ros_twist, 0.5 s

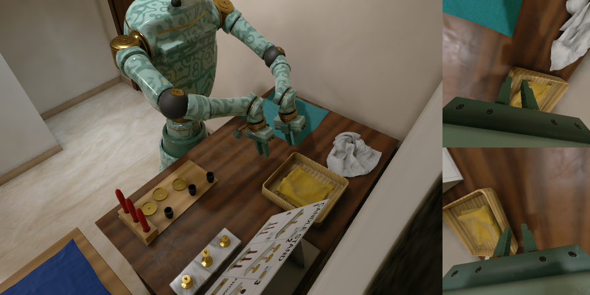R 555 -48 99, 32 0 -95, -94 10 -32, 23. L 609 80 94, 33 2 -94, 93 13 33, 20. Base. Camera 943 -691 897, -48 50 -72, 74 67 -2

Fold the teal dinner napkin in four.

right_twist: {linear: {x: -0.199, y: 0.072, z: 0.005}, angular: {x: 0.09, y: 0.32, z: -0.35}}
right_gripper: {position: 0.026}
left_twist: {linear: {x: -0.017, y: 0.060, z: -0.008}, angular: {x: -0.17, y: 0.23, z: 0.57}}
left_gripper: {position: 0.026}
cmd_vel: {linear: {x: 0.000, y: 0.000}, angular: {z: 0.000}}
